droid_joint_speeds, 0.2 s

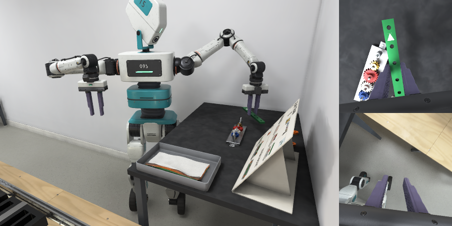R joints 94 51 -80 120 98 -100 67, 382 -204 183, 0 -1 -100, 4 -100 1, 40. L joints 38 132 -74 107 -63 58 -18, 156 624 110, 0 1 -100, -17 99 1, 26. Torso joints 393. Base. Camera 1315 287 538, -93 -12 -35, -11 99 -3

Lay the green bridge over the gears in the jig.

[0.00, 0.00, 0.00, 0.00, 0.00, 0.00, 0.00, 0.69, 0.07, -0.05, 0.15, 0.29, -0.21, 0.03, -0.26, 1.00, 0.000, 0.000, 0.000, 0.00]
